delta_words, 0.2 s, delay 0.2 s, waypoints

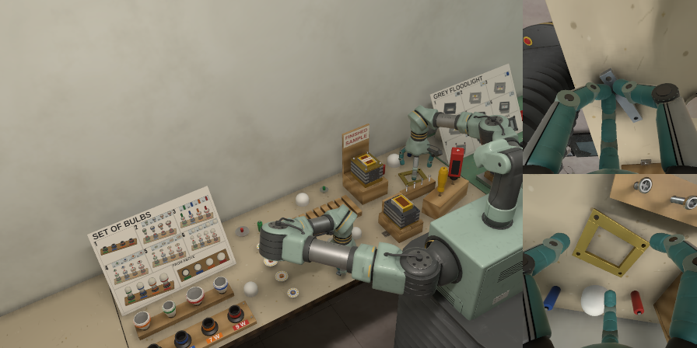R 467 1287 1527, 0 100 0, -98 0 -22, 101, tips 0 -58 147, 50 29 147, -50 29 147. L 123 1327 1078, 0 100 0, -77 0 64, 3, tips 0 13 143, 1 -6 144, -8 -6 143. Base. Camera 1344, -7 63 77, 99 12 0

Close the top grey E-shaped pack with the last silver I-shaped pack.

R away 1 open 1t500500500i500500500m500500500 L up 11 near 1 tipaway 0 open 25t500475485i471522468m528518474 B500500500
